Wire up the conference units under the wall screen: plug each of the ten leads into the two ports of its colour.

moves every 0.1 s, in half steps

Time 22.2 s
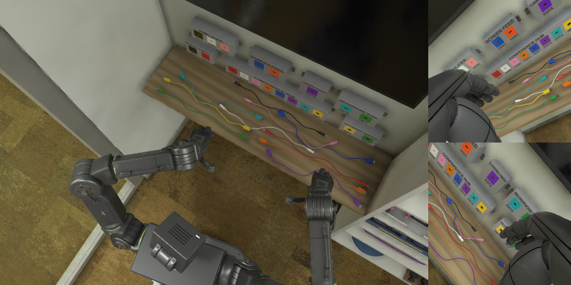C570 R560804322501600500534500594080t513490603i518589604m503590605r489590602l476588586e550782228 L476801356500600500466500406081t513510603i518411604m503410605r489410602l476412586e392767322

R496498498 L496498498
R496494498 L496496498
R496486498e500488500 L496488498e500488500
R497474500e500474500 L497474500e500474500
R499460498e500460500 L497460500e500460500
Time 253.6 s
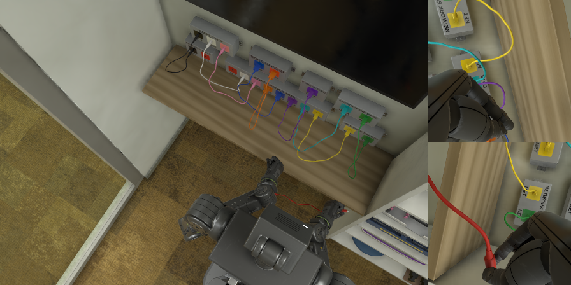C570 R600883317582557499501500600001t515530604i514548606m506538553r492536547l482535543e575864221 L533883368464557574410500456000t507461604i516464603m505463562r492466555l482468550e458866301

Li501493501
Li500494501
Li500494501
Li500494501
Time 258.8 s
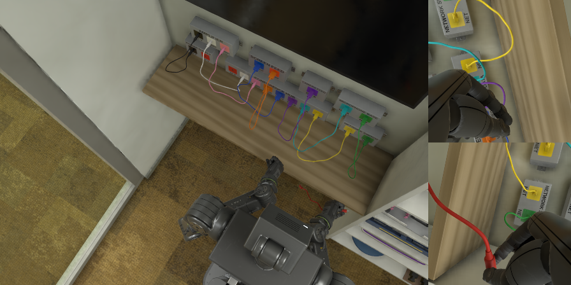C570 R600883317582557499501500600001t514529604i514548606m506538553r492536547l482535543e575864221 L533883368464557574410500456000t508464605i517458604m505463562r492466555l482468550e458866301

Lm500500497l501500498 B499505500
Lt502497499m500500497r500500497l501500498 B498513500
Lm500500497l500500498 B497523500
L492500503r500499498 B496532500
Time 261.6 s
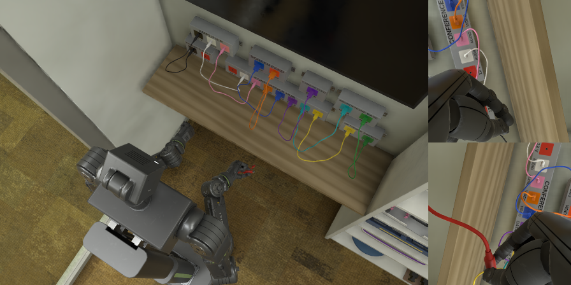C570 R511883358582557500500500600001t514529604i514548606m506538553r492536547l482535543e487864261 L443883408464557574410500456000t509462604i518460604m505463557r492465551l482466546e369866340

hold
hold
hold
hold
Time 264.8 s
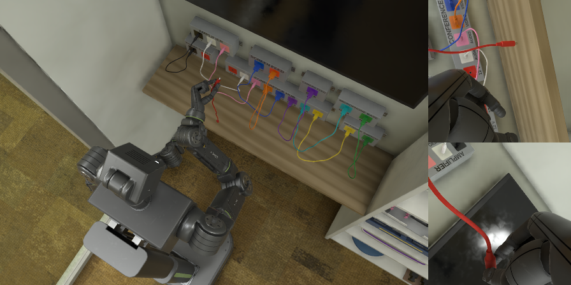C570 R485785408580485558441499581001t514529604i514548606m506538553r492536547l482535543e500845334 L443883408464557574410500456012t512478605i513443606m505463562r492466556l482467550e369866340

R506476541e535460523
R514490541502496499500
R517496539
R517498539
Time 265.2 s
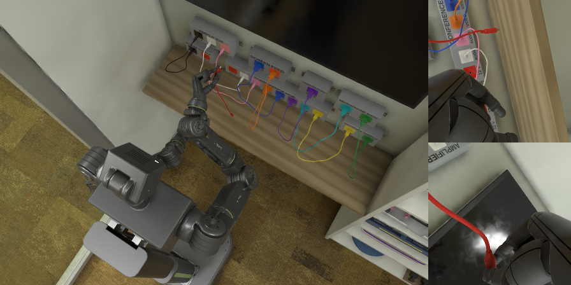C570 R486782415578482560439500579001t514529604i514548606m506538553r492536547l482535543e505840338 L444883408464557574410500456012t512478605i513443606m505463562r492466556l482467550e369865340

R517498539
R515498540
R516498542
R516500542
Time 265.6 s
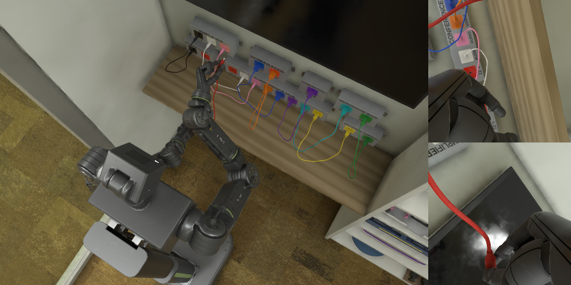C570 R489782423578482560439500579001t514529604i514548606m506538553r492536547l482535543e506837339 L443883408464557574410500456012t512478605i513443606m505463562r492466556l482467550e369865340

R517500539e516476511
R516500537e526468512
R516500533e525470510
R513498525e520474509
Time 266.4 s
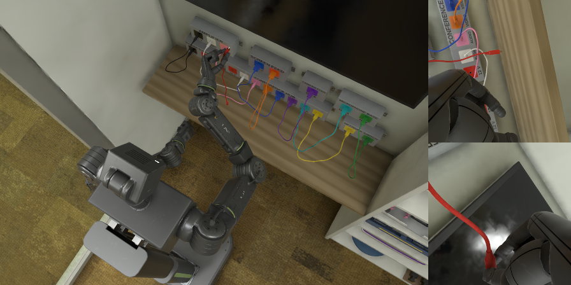C570 R493782433578482560439500579001t514529604i514548606m506538553r492536547l482535543e511830342 L444883408464557574410500456012t512478605i513443606m505463562r492466556l482467550e369865340

hold
hold
hold
R501498494 L501498497
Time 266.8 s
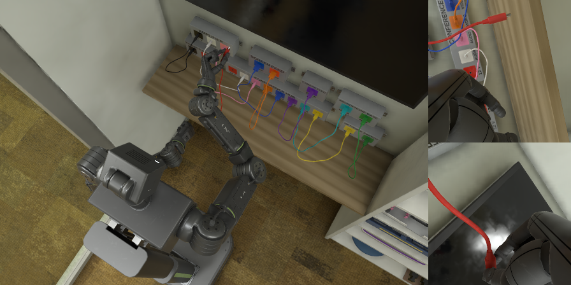C570 R493782433578482560439500579001t514529604i514548606m506538553r492536547l482535543e511830342 L444883408464557574410500456012t512478605i513443606m505463562r492466556l482467550e369865340

hold
R501498494
L501498497
hold
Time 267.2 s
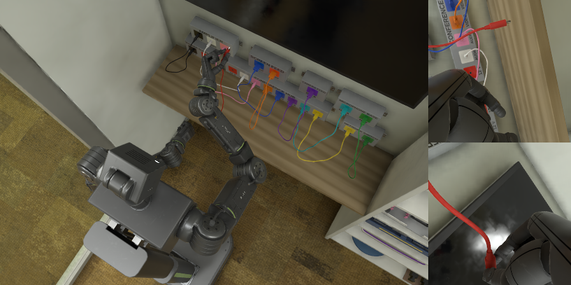C570 R493782433578482560439500579001t514529604i514548606m506538553r492536547l482535543e511830342 L444883408464557574410500456012t512478605i513443606m505463562r492466556l482467550e369866340

hold
hold
hold
hold
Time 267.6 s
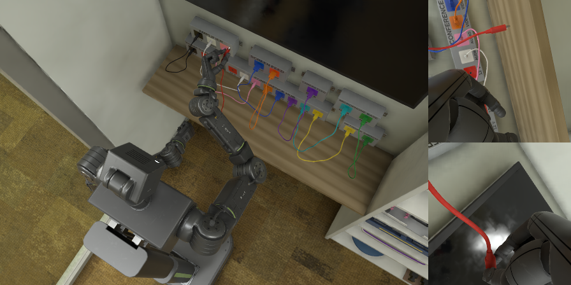C570 R493782433578482560439500579001t514529604i514548606m506538553r492536547l482535543e511830342 L444883408464557574410500456012t512478605i513443606m505463562r492466556l482467550e369866340

hold
hold
hold
R503500501
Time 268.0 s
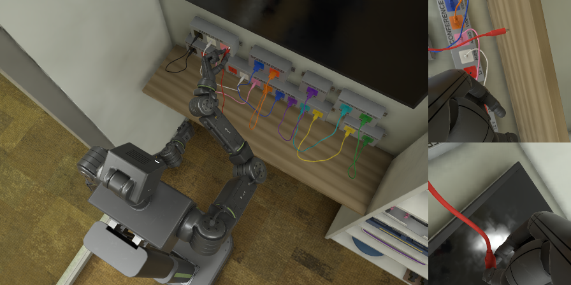C570 R493782433578482560439500579001t514529604i514548606m506538553r492536547l482535543e511830342 L444883408464557574410500456012t512478605i513443606m505463562r492466556l482467550e369866340

R508504505
R515510512
R519516516
R521524515
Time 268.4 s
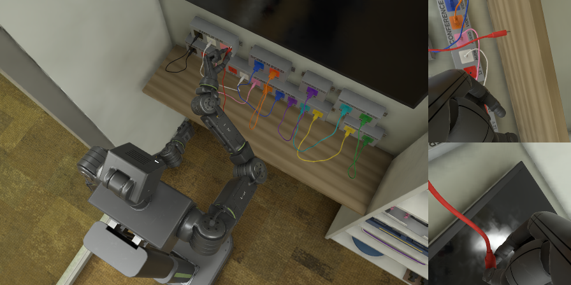C570 R495783435578483560439500579001t514529604i514548606m506538553r492536547l482535543e512831341 L444883408464557574410500456012t512478605i513443606m505463562r492466556l482467550e369866340

R521534511
R518542503
R516548495500502500500
R516552488498504501500
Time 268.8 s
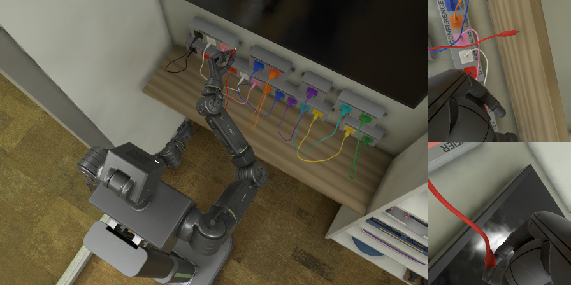C570 R499790436578482560439500579001t514529604i514548606m506538553r492536547l482535543e512834338 L444883408464557574410500456012t512478605i513443606m505463562r492466556l482467550e369866340

R516552481498508504500
R522548467497514507500
R526546455495522510500
R529542444494528513500
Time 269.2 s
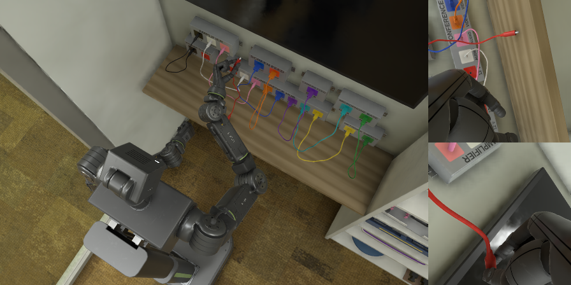C570 R503799432583486555445500583001t514529604i514548606m506538553r492536547l482535543e512840333 L444883408464557574410500456012t512478605i513443606m505463562r492466556l482467550e369866340

R531542440492532514500
R532540438492532514500
R532540438492532514500
R534542437493534516500
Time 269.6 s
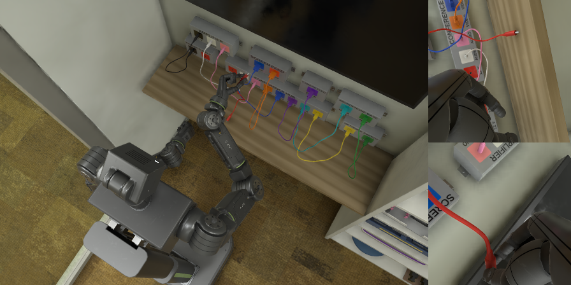C570 R508807421592496539461499592001t514529604i514548606m506538553r492536547l482535543e509846329 L444883408464557574410500456012t512478605i513443606m505463562r492466556l482467550e369866340

R534544437493534516500e470536474
R535552438494530518500e460544466
R533562439496526517500e449552456
R536574440497524518500e447552446
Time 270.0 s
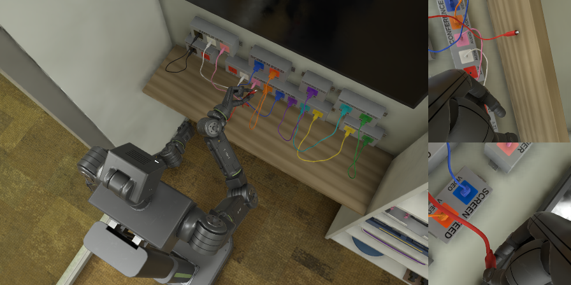C570 R515817410597506523477499597001t514529604i514548606m506538553r492536547l482535543e503853323 L444883408464557574410500456012t512478605i513443606m505463562r492466556l482467550e369866340

R536582440498522520500e460546440
R538586441498520520500
R537588442500520519500
R540588442500520519500
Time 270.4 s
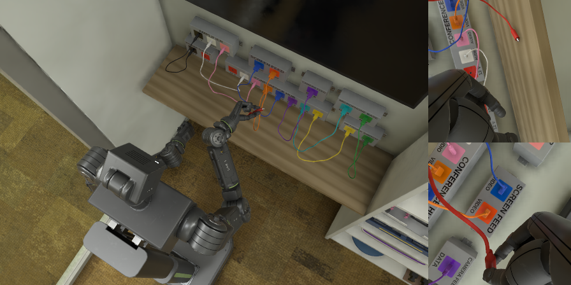C570 R521830401598517512488499599001t514529604i514548606m506538553r492536547l482535543e498860312 L444883408464557574410500456012t512478605i513443606m505463562r492466556l482467550e369866340

R538588443501518521500
R537588442501518521500
R537588442500518519500
R537588442498518520500
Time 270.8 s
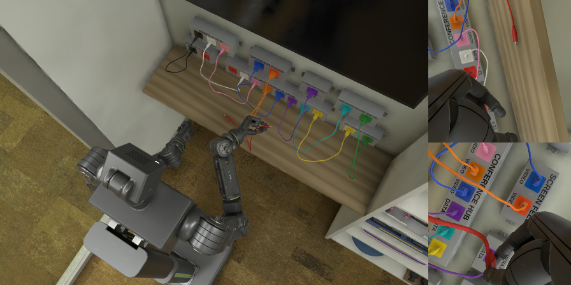C570 R528848390596529500501497600001t514529604i514548606m506538553r492536547l482535543e496864300 L444883408464557574410500456012t512478605i513443606m505463562r492466556l482467550e369866340

R538588443498518520500
R538588443498518520500
R538586443500518519500
R538584443500518519500
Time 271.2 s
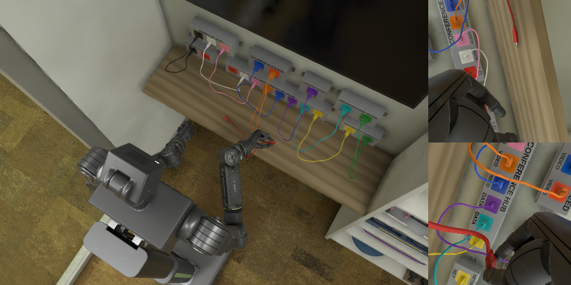C570 R534862381592539491510499599001t514529604i514548606m506538553r492536547l482535543e495866290 L444883408464557574410500456012t512478605i513443606m505463562r492466556l482467550e369866340

R534580446500518519500
R526566455500514514500
R519548470500510512500
R510526482
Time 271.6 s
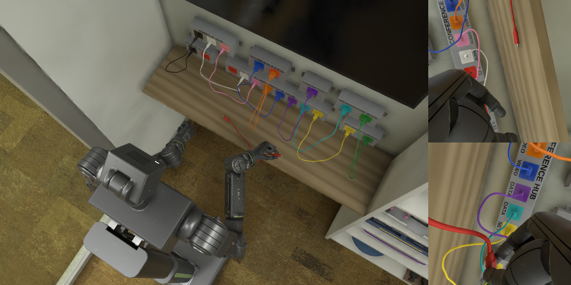C570 R540876372586549483520500598001t514529604i514548606m506538553r492536547l482535543e494867284 L444883408464557574410500456012t512478605i513443606m505463562r492466556l482467550e369866340

hold
hold
hold
hold
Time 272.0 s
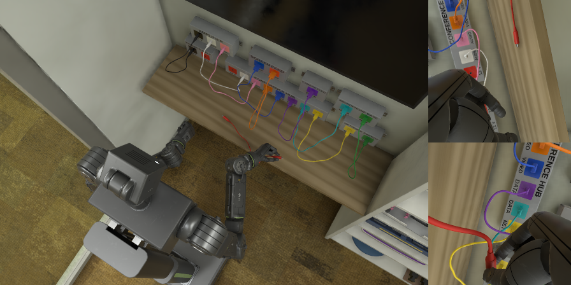C570 R541878371585550482521500598001t514529604i514548606m506538553r492536547l482535543e494867283 L444883408464557574410500456012t512478605i513443606m505463562r492466556l482467550e369866340

hold
hold
R498498501
hold
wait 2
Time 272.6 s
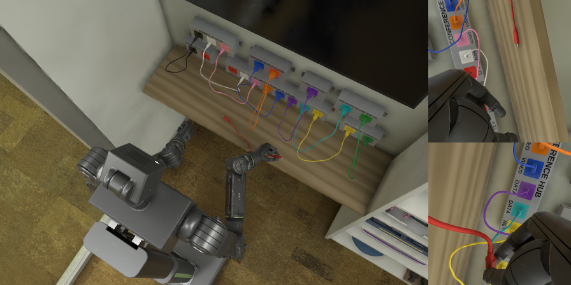C570 R540878371585550482521500598001t514529604i514548606m506538553r492536547l482535543e494867283 L444883408464557574410500456012t512478605i513443606m505463562r492466556l482467550e369866340

L513504502
L529510505497498499500
L560522512493496497500
L585530520492496495500
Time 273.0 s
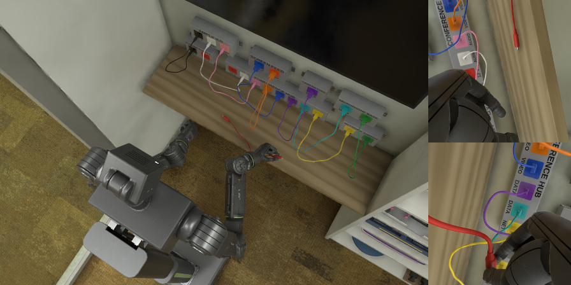C570 R540878371585550482521500598001t514529604i514548606m506538553r492536547l482535543e494867284 L448885409463558572411500455012t512478605i513443606m505463562r492466556l482467550e375867341

L608540527490496495500
L619542532490494495500
L621544540492494495500e620490553
L618542546495494496500e614478573
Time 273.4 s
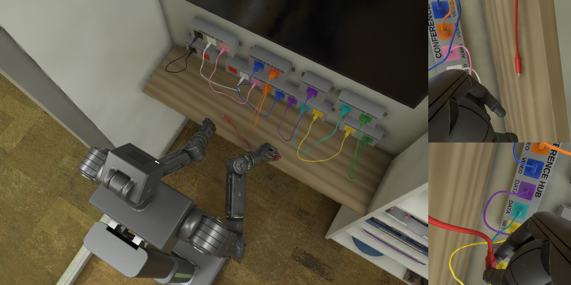C570 R541878371585550482521500598001t514529604i514548606m506538553r492536547l482535543e494867284 L468892415462563567413500451012t512478605i513443606m505463562r492466556l482467550e395868346

L609540554499494498500e603466594
L597534557502494499500e596456601
L574526551503496501500e576456587
L549516538503498501500e555462565
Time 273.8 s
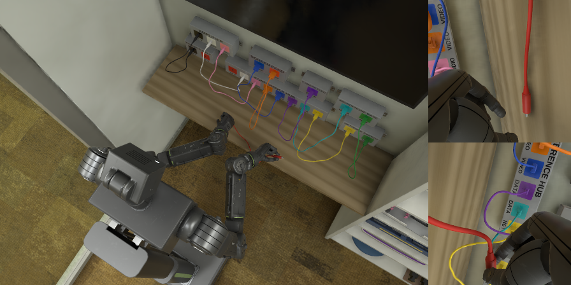C570 R541878371585550482521500598001t514529604i514548606m506538553r492536547l482535543e494867283 L486899424459563566415500448012t512478605i513443606m505463562r492466556l482467550e412861362

L525508522
hold
hold
hold
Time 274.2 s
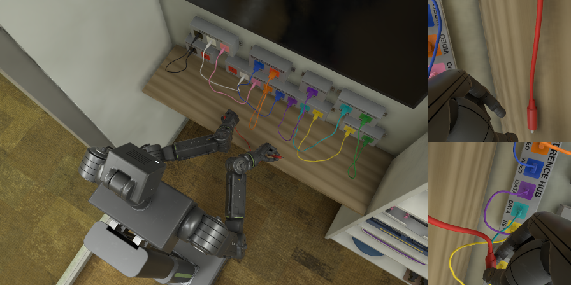C570 R541878371585550482521500598001t514529604i514548606m506538553r492536547l482535543e494867283 L489900427459562567415500447012t512478605i513443606m505463562r492466556l482467550e416858366

hold
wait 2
L497498499
L496498500
hold
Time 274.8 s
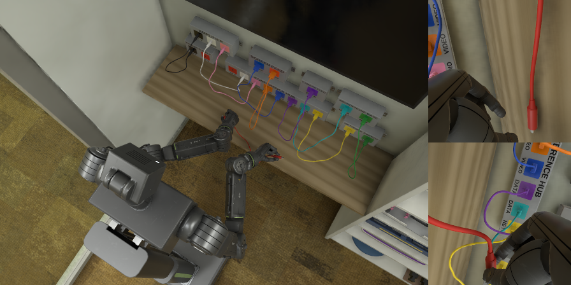C570 R541878371585550482521500598001t514529604i514548606m506538553r492536547l482535543e494867283 L489900427459562567415500448012t512478605i513443606m505463562r492466556l482467550e415858366

hold
hold
L499508498500494500500
L499518498500488500500e522488505
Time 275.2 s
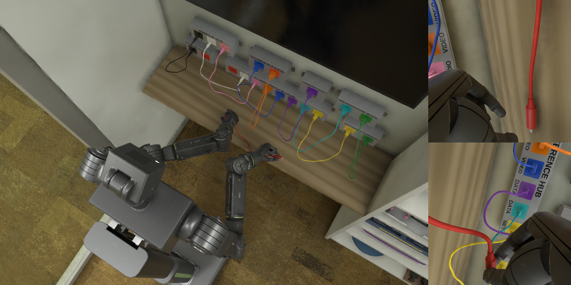C570 R540878371585550482521500598001t514529604i514548606m506538553r492536547l482535543e494867283 L489901427458562566416500446012t512478605i513443606m505463562r492466556l482467550e416858366

L499530498500484500500e532482510
L497538499500482500500e536478513
L498536501e532480510
L498530501t501495500i500504500e522484510
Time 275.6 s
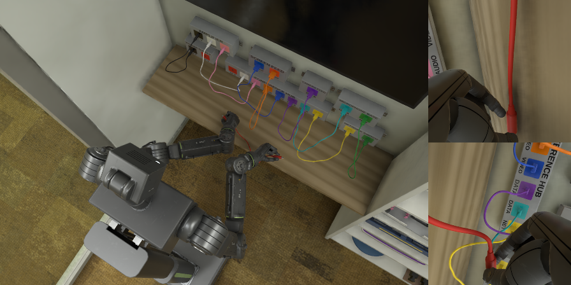C570 R541878371585550482521500598001t514529604i514548606m506538553r492536547l482535543e494867283 L489907427452562562421500439012t512478605i513443606m505463562r492466556l482467550e421855368

L497518499500498500500t501493500i501506500e515488509
L497508499500498500500t501493500i501506500e509490511
Lt501493499i501507499e506492510
Lt500493499i501509499
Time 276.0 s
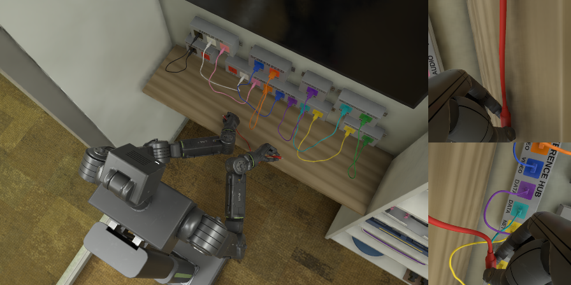C570 R540878371585550482521500598001t514529604i514548606m506538553r492536547l482535543e494867283 L489908427451562562422500438003t512470605i512446606m505463562r492466556l482467550e423853370

Lt500494499
Lt500498500i501508499
L493504500t501495498i502510497m500500499r500500499
L490500499t502489496i503515495m500500497r500500498l500500498e493498511
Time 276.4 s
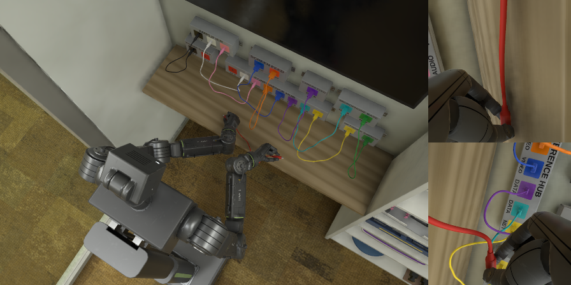C570 R541878371585550482521500598001t514529604i514548606m506538553r492536547l482535543e494867283 L489908427451562562422500438000t512468605i513448607m505463562r492466555l482467550e423853370

L484492501t502485494i503519493r500500497e479502520
L478482502i503518493m500500497e467508518
L476474503t502487495i503516494m500500497r500500498l501500498
L478474502t501491497i502511496r500500498
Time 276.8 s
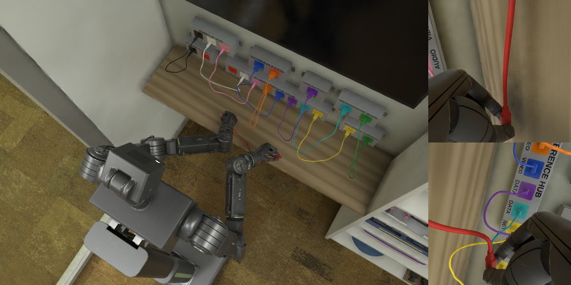C570 R541878371585550482521500598001t514529604i514548606m506538553r492536547l482535543e494867283 L486906428451562561421500438000t512469604i513450606m505463559r492466553l482467548e418854373

L486482500t501493498i501508498m500500497r500500498l500500498
Lt501491497r500500498l500500498
Lm500500498r500500498
L497498499m500500498r500499498l500499499
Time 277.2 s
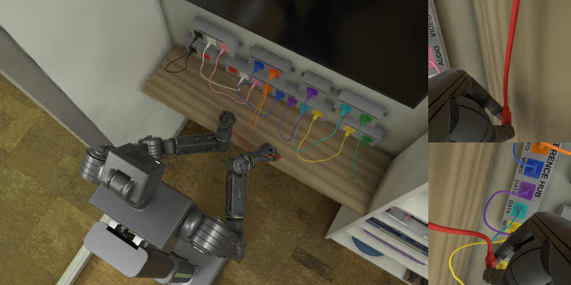C570 R541878371585550482521500598001t514529604i514548606m506538553r492536547l482535543e494867283 L485904428451562561422500438000t513469604i513449606m505463556r492467550l482467545e416855374

hold
L497498499
R496498498 L496498498
R489500493e504498495 L490488492499502498500
R478502488501496502500e500498486 L481476484499504498500
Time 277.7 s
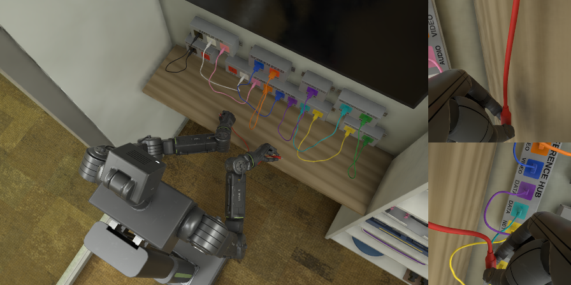C570 R540878371585550482521500598001t514529604i514548606m506538553r492536547l482535543e494867283 L484903428451562561421500438000t513469604i513449606m505463554r492466549l482466545e415855374

R461506479499492503500 L464454466498506497500
R444508471500488504500 L449438449496508498500i502510496r499499499l500499499e422532480
R432508467500486504500 L432430436496510498500t501489497i502512496e408542458
R427510463501486506500 L417432434500512500500t501488496i502513496m500500499l500499499e400544435
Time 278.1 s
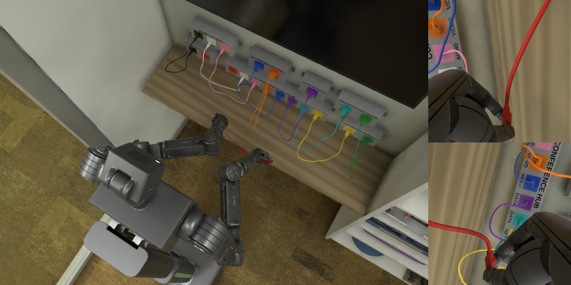C570 R530879366584552488514500599001t514529604i514548606m506538553r492536547l482535543e492867276 L476893419457565562418500443000t512469605i513450606m505463554r491465548l482465544e403860371

R427510463501486506500 L398444441504514502500t502486495i502514495r500499499l500500499e389540421
R427510463501486506500 L382456451508516505500t502485494i503516494m500499499e380532410
R428512464500486507500 L374466463511516507500t502483494i503517494r500499499l500500499e374520404
R432510467500486507500 L377470468513516506500e380506402
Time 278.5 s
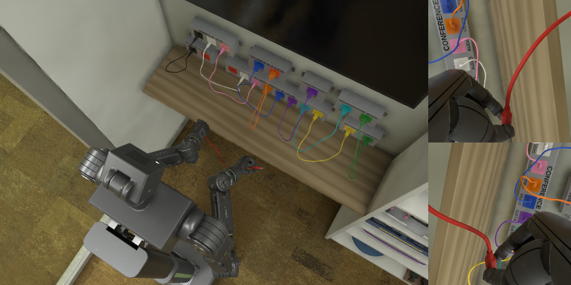C570 R518881360583556496505500600001t514529604i514548606m506538553r492536547l482535543e488866267 L456885411462562569412500452000t512468605i514450606m505462553r491464547l482465543e382866357

R447508472500488504500 L398478476511512507500t502484494m500500499e405496415
R461506479 L426484483509508506500e434494432
R481504488501496502500 L459492490e466496457
R492502495
